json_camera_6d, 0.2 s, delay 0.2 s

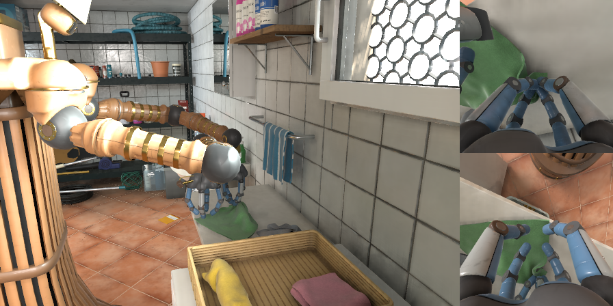R -103 238 1347, 1 97 25, 9 -25 96, 43, tips 0 -31 179, 31 0 179, 0 31 178, -31 0 179. L 13 211 1452, 2 97 26, -62 -19 76, 8, tips 0 14 180, 5 1 174, 1 -15 179, -14 0 179. Base. Camera 611, -1 -97 -25
{"right": {"position": [-0.103, 0.238, 1.347], "rotation": [-0.996, -0.012, 0.090, 0.090, -0.254, 0.963], "gripper": 0.043, "thumb": [0.000, -0.031, 0.179], "index": [0.031, 0.000, 0.179], "middle": [0.000, 0.031, 0.178], "ring": [-0.031, 0.000, 0.179]}, "left": {"position": [0.013, 0.211, 1.452], "rotation": [-0.787, 0.171, -0.592, -0.616, -0.190, 0.764], "gripper": 0.008, "thumb": [0.000, 0.014, 0.180], "index": [0.005, 0.001, 0.174], "middle": [0.001, -0.015, 0.179], "ring": [-0.014, 0.000, 0.179]}, "base": [0.000, 0.000, 0.000]}

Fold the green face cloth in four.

{"right": {"position": [-0.102, 0.252, 1.351], "rotation": [-0.996, -0.011, 0.089, 0.089, -0.254, 0.963], "gripper": 0.043, "thumb": [0.000, -0.031, 0.179], "index": [0.031, 0.000, 0.179], "middle": [0.000, 0.032, 0.179], "ring": [-0.031, 0.000, 0.179]}, "left": {"position": [0.013, 0.211, 1.452], "rotation": [-0.787, 0.171, -0.592, -0.617, -0.191, 0.764], "gripper": 0.000, "thumb": [0.000, -0.010, 0.165], "index": [-0.014, 0.000, 0.160], "middle": [0.000, 0.016, 0.158], "ring": [0.015, 0.000, 0.158]}, "base": [0.000, 0.000, 0.000]}
